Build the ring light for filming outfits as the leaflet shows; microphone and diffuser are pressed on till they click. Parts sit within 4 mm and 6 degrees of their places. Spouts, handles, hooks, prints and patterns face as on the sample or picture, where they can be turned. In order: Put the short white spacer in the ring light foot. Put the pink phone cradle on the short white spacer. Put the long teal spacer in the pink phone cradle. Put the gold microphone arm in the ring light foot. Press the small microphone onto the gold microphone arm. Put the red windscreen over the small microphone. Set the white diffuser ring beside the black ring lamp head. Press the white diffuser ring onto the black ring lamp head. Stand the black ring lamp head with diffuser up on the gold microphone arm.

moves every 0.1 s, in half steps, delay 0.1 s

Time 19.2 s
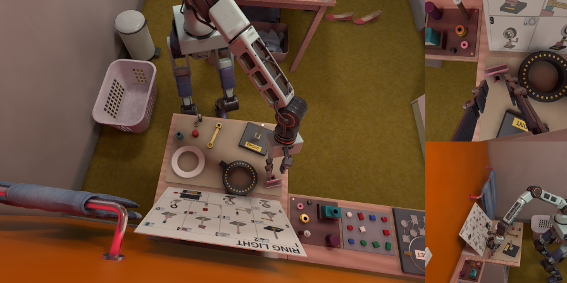C569 R556694296506594466402499479039e498589377

hold
R500522497501500498500
R500544493
R501556488503500500500
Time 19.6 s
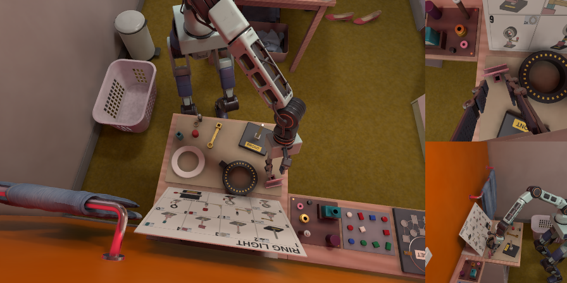C569 R556697295507594466402500479039e498590377

R501552488
R499542492
R501532496
R502516497
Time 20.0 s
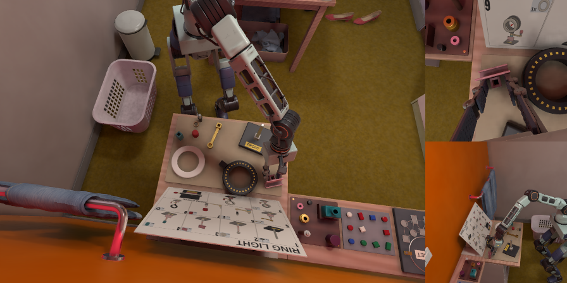C569 R556708293507594467402500479039e500598373

hold
hold
R499498502500500500477
hold
R498500499
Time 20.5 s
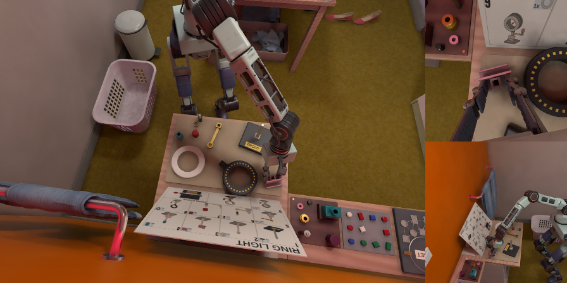C569 R556708293507594467402500479039e500598373

hold
hold
hold
R500498500500500500492
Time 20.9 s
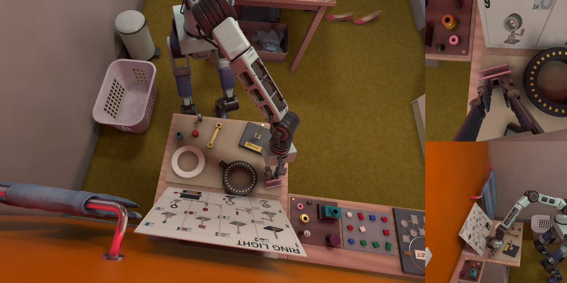C569 R556708293507594467402500479022e500598373

R500484500
R499464504500504500500
R494444518500512500500
R493432534500520500500
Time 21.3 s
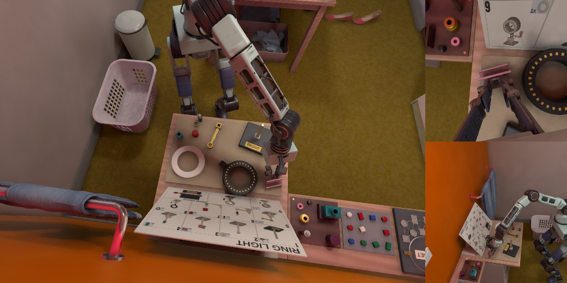C569 R556705293507594467402500480021e500596374

R486428551500524500500
R483428562502526501500e494432553
R481430568502528501500e495434555
R481430568502528501500e497436559
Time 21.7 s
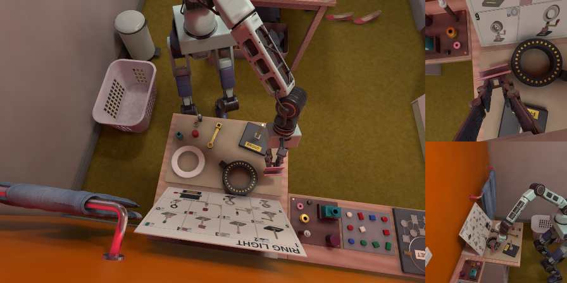C569 R553690303502594466400501497021e499581384

R482432570502528501500e498440562
R481432572502528501500
R481434572502528501500
R481440572502528501500
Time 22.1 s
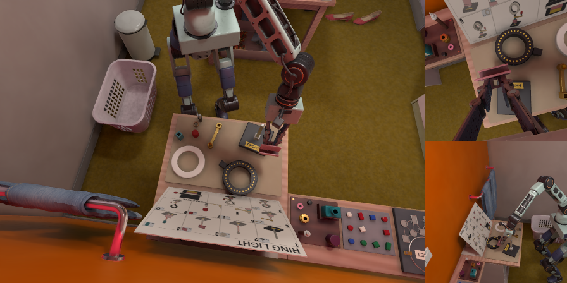C569 R549675318494594466402501518021e498568398

R481456565502524501500
R485474556502520501500
R490500535502514501500
R496518517502510501500
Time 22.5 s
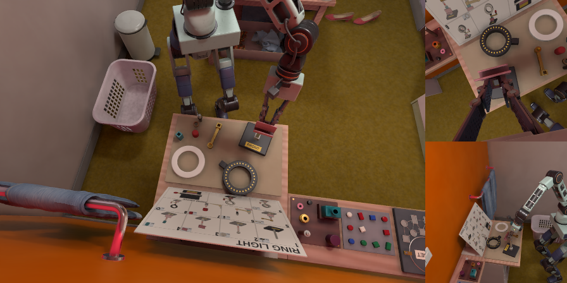C569 R545665332488594468406501535021e497559411

R499516504
hold
hold
R500500500
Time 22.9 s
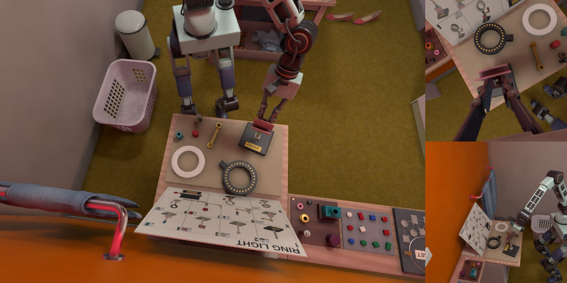C569 R544667334487594469408500539021e498560410

R500504500
R500514503
R502524504
R502524504
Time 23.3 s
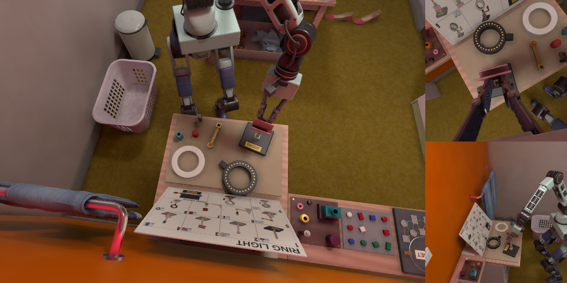C569 R544669335487594469408500539021e498560410

R502520501
R500520500
R500528500
R500546500
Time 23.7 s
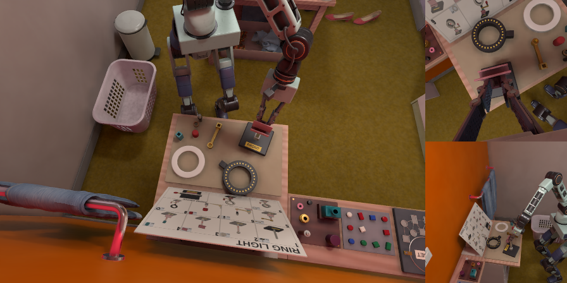C569 R544674335487594469408500539021e500561408

R500560500
R498568499e513524468
R500570500e513526468
R500564500
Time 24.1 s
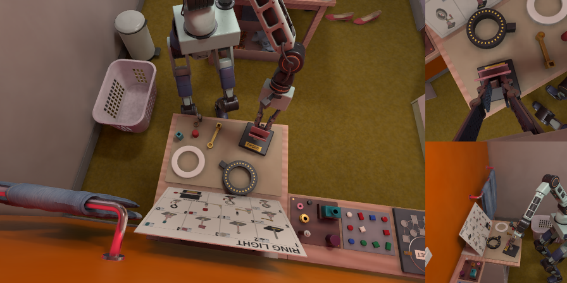C569 R544689335486594469408500539021e503566401

R500554500
R500538500
R500524500
R499510502
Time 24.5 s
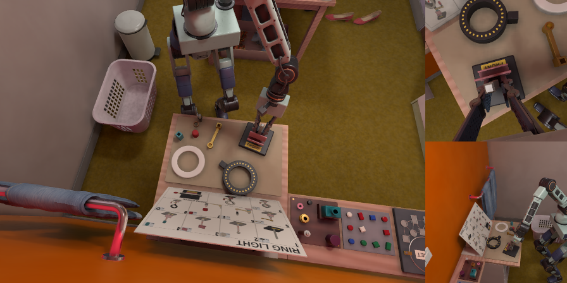C569 R544698335486594469408500539021e506570398

hold
hold
hold
R500500500500500500513
hold
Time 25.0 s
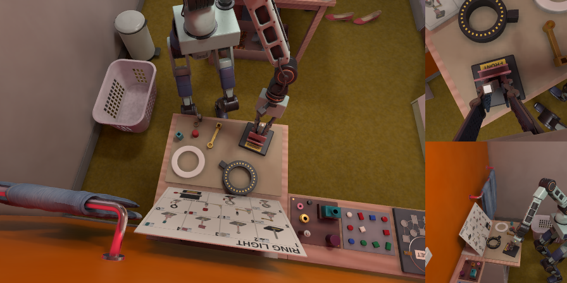C569 R544699335487594469408500539021e507570398

hold
hold
R503494510
R510484527
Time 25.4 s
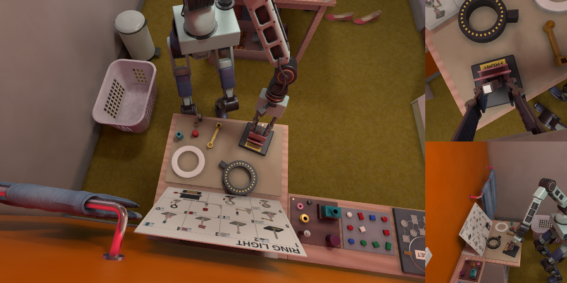C569 R544698336487594469408500539034e507570398

R515474545
R511470554500502500500
R482474556499506502505
R443480553499508502500
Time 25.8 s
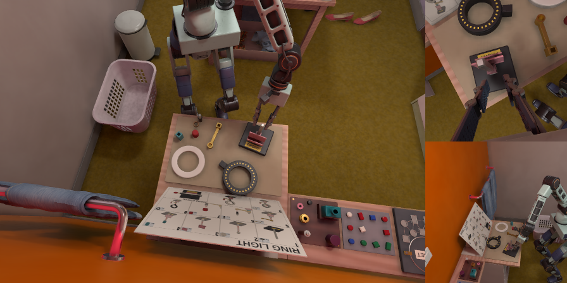C569 R546693345487594468408500540034e507566404

R412486541499510502500
R397490527498510503500
R392494514498510503500
R389496504498510503500
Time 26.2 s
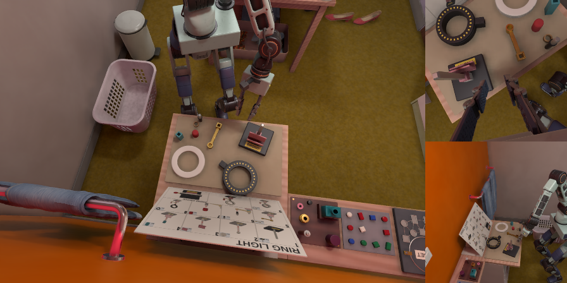C569 R527690353483593467411500546039e500558415

R386496498498512503500e460486521
R388496492498512503500
R390498485498510503500
R391498481498510503500
